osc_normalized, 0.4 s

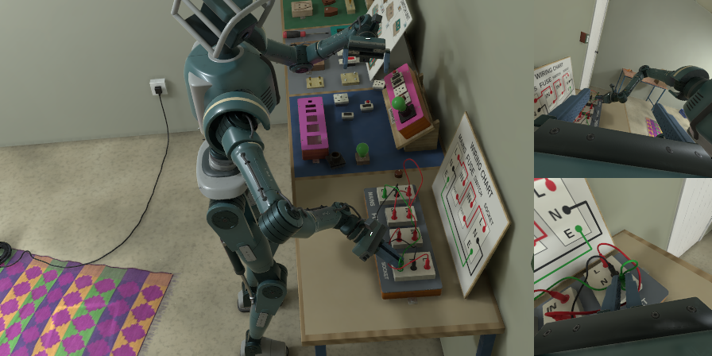R 455 -425 906, 74 -44 -50, -51 -86 1, 10. L 430 60 1230, -15 -99 -7, -98 14 14, 110. Base. Camera 200 -1568 2320, -5 73 -68, 100 -2 -9

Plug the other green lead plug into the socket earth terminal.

[-0.019, -0.002, -0.102, 0.018, 0.045, 0.001, 1.00, 0.000, 0.000, 0.000, 0.000, 0.000, 0.000, -1.00, 0.000, 0.000, 0.000]
